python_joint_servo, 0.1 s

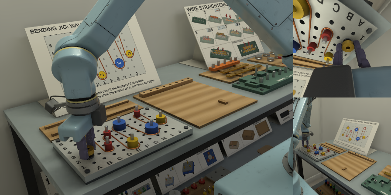R joints -33 38 26 104 -37 51 -164, 380 392 43, 0 -1 -100, -66 75 -1, 27. Torso joints 458. Camera -156 589 368, 78 -51 -37, -57 -82 -6
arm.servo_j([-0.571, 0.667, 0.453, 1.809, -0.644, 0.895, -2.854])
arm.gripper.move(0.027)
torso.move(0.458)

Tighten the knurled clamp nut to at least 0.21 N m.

arm.servo_j([-0.569, 0.666, 0.452, 1.809, -0.644, 0.896, -2.853])
arm.gripper.move(0.000)
